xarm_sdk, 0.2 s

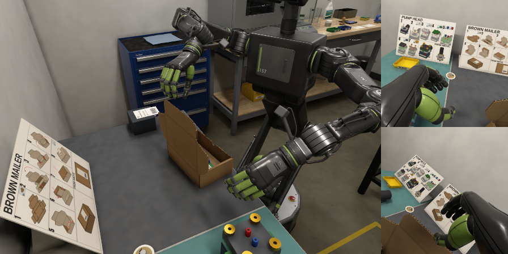R 632 -45 333, 38 16 -91, 91 8 40, 40, tips 15 19 124, 21 74 125, 4 74 125, -13 75 122, -28 77 109. L 697 223 200, 12 -69 -72, -99 -8 -9, 42, tips 15 -18 124, 21 -75 125, 4 -76 125, -12 -76 122, -28 -78 109. Base. Camera 1116 475 687, -59 -58 -56, -69 73 -3
right.set_servo_cartesian([631.6, -45.1, 333.3, 156.5, -6.9, 98.2])
right.set_gripper_position(356)
right.move_thumb(14.6, 19.1, 124.3)
right.move_index(20.9, 74.4, 125.2)
right.move_middle(4.0, 74.3, 125.4)
right.move_ring(-12.8, 75.5, 121.6)
right.move_little(-27.6, 77.0, 109.3)
left.set_servo_cartesian([696.9, 223.3, 200.0, -173.1, -43.7, -90.1])
left.set_gripper_position(372)
left.move_thumb(15.0, -18.3, 124.1)
left.move_index(21.0, -74.9, 125.3)
left.move_middle(4.3, -75.7, 125.2)
left.move_ring(-12.1, -75.6, 121.6)
left.move_little(-27.8, -77.8, 109.2)
base.move(0.0, 0.0, 0.0)

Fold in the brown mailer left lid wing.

right.set_servo_cartesian([631.5, -45.2, 333.5, 156.5, -6.9, 98.1])
right.set_gripper_position(353)
right.move_thumb(14.4, 19.4, 124.7)
right.move_index(20.8, 73.6, 125.3)
right.move_middle(4.0, 73.9, 124.6)
right.move_ring(-12.8, 75.2, 121.6)
right.move_little(-27.5, 76.6, 109.4)
left.set_servo_cartesian([696.8, 223.3, 200.1, -173.0, -43.6, -90.1])
left.set_gripper_position(375)
left.move_thumb(15.1, -18.0, 124.1)
left.move_index(20.9, -75.0, 125.1)
left.move_middle(3.5, -75.7, 124.9)
left.move_ring(-12.1, -75.4, 121.5)
left.move_little(-27.7, -77.6, 109.2)
base.move(3.7, 36.6, -5.8)
